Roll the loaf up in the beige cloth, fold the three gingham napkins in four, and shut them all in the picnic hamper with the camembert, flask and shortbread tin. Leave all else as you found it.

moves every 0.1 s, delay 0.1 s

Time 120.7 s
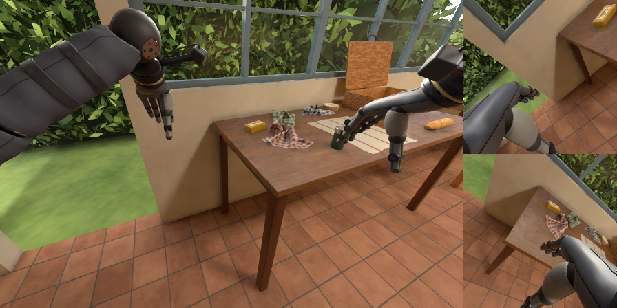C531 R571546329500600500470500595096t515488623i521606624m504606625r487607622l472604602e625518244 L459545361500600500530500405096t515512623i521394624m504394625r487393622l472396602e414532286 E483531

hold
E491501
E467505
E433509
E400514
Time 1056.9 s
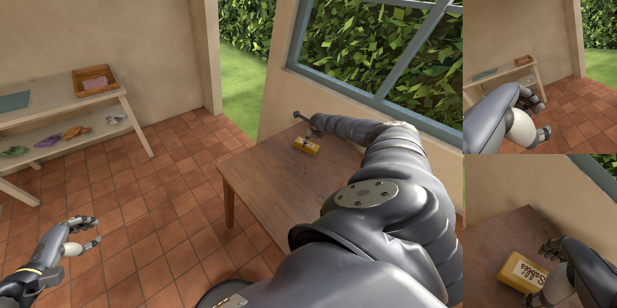C548 R602660419496600505565499576078t515501625i521593626m504595625r488594622l473595607e597574327 L406628291521585548547534419030t515476624i521430626m504431625r487430622l473428609e377574177 E465548

R500512500t500496499i500503499
R500511500500500500500i500502500
R500510500
R500509500
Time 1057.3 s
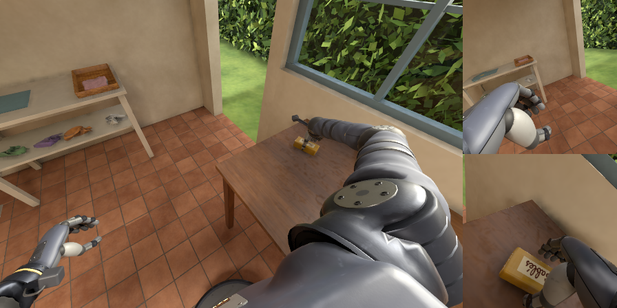C548 R602666419496600503564500577078t515501624i521594625m504593625r488594622l473595607e594578328 L406628291521585548547534419030t515476624i521430626m504431625r487430622l473428609e377574177 E465548

R500506500
R500503500
hold
R500500500
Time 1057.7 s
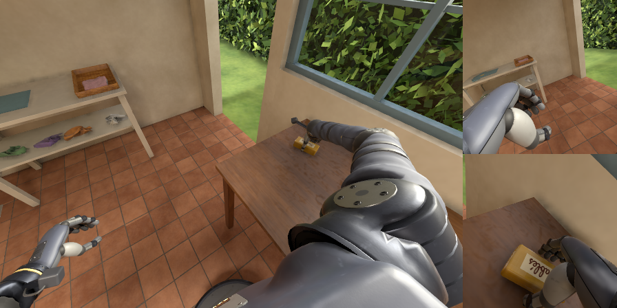C548 R602669419496600503564500577078t515501624i521594626m504593625r488594622l473595607e592580328 L406628291521585548547534419030t515476624i521430626m504431625r487430622l473428609e377574177 E465548

hold
Rt500505500i500496500m500496500r500497500l500491502
Rm500495500r500496500l500490502
Rt500505500i500496500m500495500r500496500l500491501
Rt500505500i500495500m500495500r500496500l500494500
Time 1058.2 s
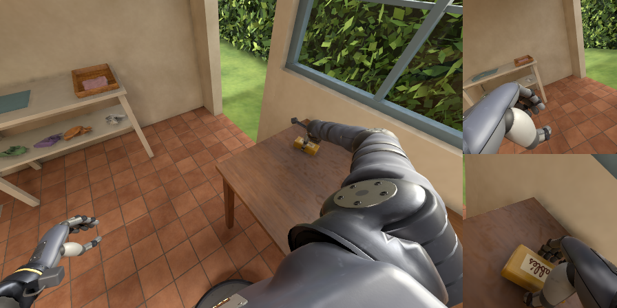C548 R602669419496600504564500577070t515505624i521590625m504589625r488591622l473585609e592581328 L406628291521585548547534419030t515476624i521430626m504431625r487430622l473428609e377574177 E465548

Rt500505500m500495500r500496500l500495500
Rt500505500i500495500m500495500r500496500l500494500
Rt500505500i500495500m500495500r500495500l500494500
Rt500504500i500495500m500495500r500496500l500495500
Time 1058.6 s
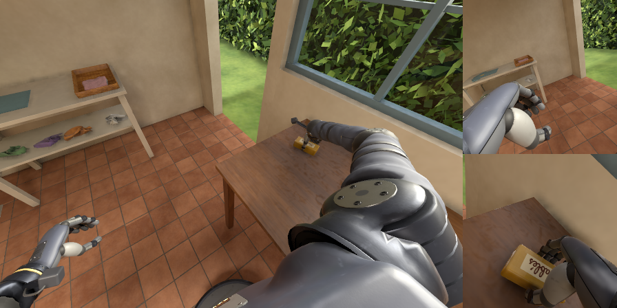C548 R602669419496600504564500577059t515510624i521584625m504583625r488586622l473578609e592581328 L406628291521585548547534419030t515476624i521430626m504431625r487430622l473428609e377574177 E465548

Rt500499500i500495500m500495500r500495500l500500501
Ri500495500m500495500r500495500l500501500
Ri500495500m500495500r500495500
Ri500495500m500499500r500495500l500501500
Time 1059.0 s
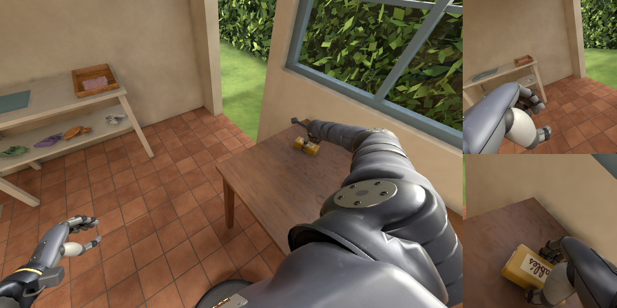C548 R602669419496600504564500577054t515510624i521579626m504578626r488580622l472578610e592581328 L406628291521585548547534419030t515476624i521430626m504431625r487430622l473428609e377574177 E465548

Rt500502500i500499500m500499500r500493500l501500500
Rt501516499i500495499m500497499l500499500
Rt502529496i499488498m500493498r500497499l500499500
Rt502538492i499483496m500490497r500495499l500498500
